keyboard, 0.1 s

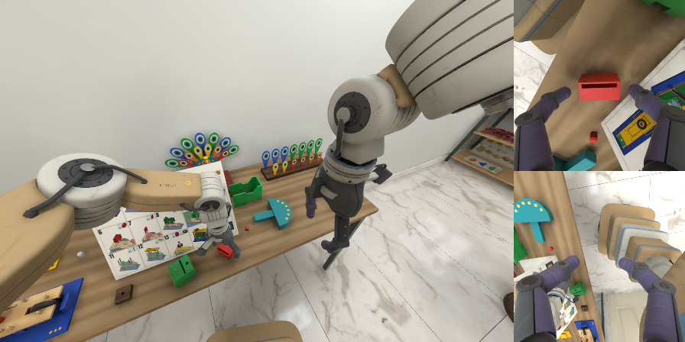R 121 305 181, -1 100 0, 20 0 -98, 50, tips 0 -33 146, 0 33 147. L -114 602 274, 0 100 1, -87 0 49, 74, tips 0 46 146, 0 -45 147. Base. Head -7 41. Camera 1401, 0 66 75, 100 0 0

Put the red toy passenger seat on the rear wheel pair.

R> x1 L> f2 x1
